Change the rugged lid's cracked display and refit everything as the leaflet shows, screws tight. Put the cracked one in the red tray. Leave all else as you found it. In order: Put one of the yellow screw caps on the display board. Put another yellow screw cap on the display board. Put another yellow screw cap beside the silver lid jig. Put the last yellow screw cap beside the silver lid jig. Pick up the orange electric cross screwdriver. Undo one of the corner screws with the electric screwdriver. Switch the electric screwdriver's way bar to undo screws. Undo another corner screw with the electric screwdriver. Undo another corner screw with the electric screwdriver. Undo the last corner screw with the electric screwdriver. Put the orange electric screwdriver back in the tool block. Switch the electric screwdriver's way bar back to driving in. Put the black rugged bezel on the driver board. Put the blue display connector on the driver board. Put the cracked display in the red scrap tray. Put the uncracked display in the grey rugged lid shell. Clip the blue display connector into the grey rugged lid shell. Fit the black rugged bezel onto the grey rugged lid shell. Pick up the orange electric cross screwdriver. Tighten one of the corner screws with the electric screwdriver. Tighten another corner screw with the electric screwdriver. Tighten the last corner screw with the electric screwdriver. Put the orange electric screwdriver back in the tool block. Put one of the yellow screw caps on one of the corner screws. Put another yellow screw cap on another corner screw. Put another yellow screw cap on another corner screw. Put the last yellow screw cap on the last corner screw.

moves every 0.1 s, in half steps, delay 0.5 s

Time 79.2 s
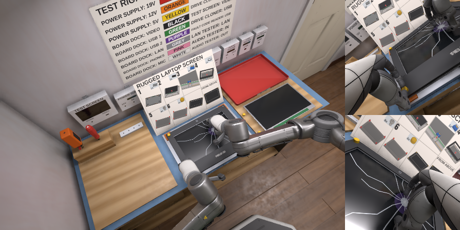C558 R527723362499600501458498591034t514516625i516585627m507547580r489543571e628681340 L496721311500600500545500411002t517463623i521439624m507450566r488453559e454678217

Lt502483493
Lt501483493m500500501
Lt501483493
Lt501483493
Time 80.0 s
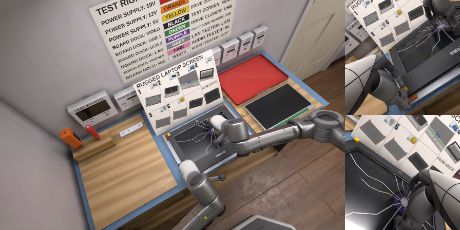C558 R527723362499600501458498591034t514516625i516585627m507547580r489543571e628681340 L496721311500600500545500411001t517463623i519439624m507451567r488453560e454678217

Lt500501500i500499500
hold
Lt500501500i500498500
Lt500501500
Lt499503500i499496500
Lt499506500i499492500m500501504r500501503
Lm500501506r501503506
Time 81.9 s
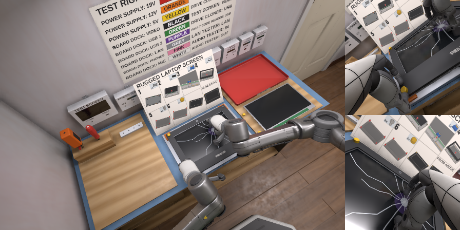C558 R527723362499600501458498591034t514516625i516585627m507547580r489543571e628681340 L496722311500600500545500411011t516469623i518429624m507453580r489456571e454679217

L500500500
L500498500
hold
Rt499495503
hold
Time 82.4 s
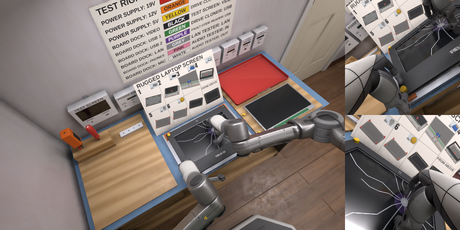C558 R527723361499600501458498591034t514516625i516585627m507547580r489543571e628681340 L496722311500600500545500411011t516469623i518430624m507453580r489456571e454679217

hold
Lt500496500i500504500
Lt501494500i501506500
Rt499495502 Lt501494500
Lt501498500i501506500
Lt500500499i500506500
Lt501498499i500501499
Lt502484495i502512493m500500499r500500499
Lt503472488i505523485m500500496r500500497
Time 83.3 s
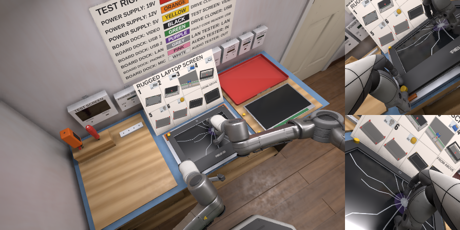C558 R527723362499600501458498591034t514516626i516585627m507547580r489543571e628681340 L496722311500600500545500411005t517465623i519434624m507453580r489456571e454679217

Lt505465482i507530478
Lt504466482m500500497r500500497
Lt504466482m500500497r500500497
Lt504467482m500500497r500500497
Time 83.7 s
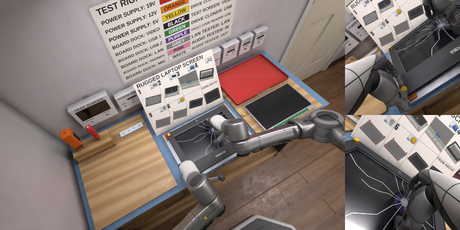C558 R527723362499600501458498591034t514516625i516585627m507547580r489543571e628681340 L496722311500600500545500411004t517465622i519437624m507453580r489456571e454679217

Lt504467482m500500497r500500497
Lt504467482m500500497r500499497
Lt504467482m500500497r500499497
Lt504467482m500500497r500499497
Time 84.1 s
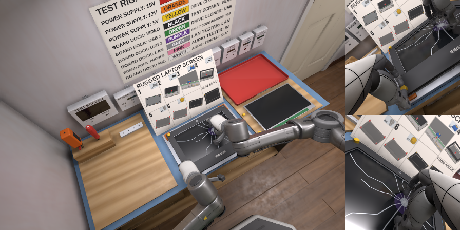C558 R527723362499600501458498591034t514516625i516585627m507547580r489543571e628681340 L496722311500600500545500411000t518462622i519438623m507453576r489456567e454679217

Lt504467482m500499497r500499498
Rt499495501 Lt504467482
Lt504467482r500498499
Lt504467482
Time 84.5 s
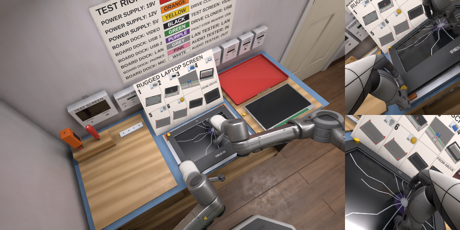C558 R527723362499600501458498591034t514516625i516585627m507547580r489543571e628681340 L496722311500600500545500411000t518462622i519438623m507453571r489456563e454679217

Lt504467482
Lt504467482
L501498503t504467482
Rt499496503 Lt504467482
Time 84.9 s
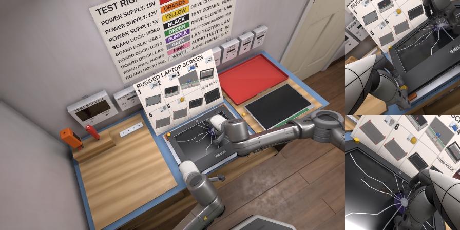C558 R527723362499600501458498591034t514516625i516585627m507547580r489543571e628681340 L496722311500600500545500411001t518462622i519438623m507452568r489454561e454679217

L501496503t504467482
L501494503t504467482
Lt504467482
L499496502t504467482
L500496500t504467482
L502494501t504467482
L501496503t504467482i507530478
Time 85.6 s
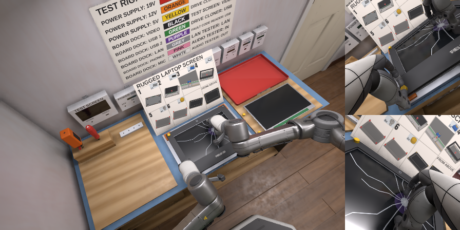C558 R527723361499600501458498591034t514516625i516585627m507547580r489543571e628681340 L496722311500600500545500411001t518462622i519438623m507452568r489453560e454679217

Lt504467482
Lt504467482
Rt499495503 Lt504467482
Lt504467482
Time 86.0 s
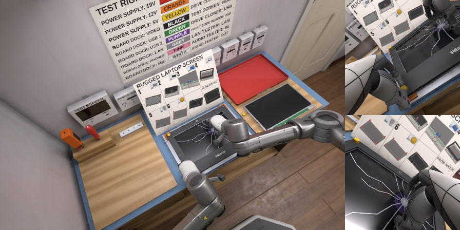C558 R527723361499600501458498591034t514516625i516585627m507547580r489543571e628681340 L496721311500600500545500411001t518462622i519438623m507452568r489453560e454679217

L501498503t504467482
Lt504467482
Rt499494502 L501496503t504467482
Lt504467482
L501496503t504467482
Lt504466481
L501494503t504466481
Lt503467482
Lt503467482
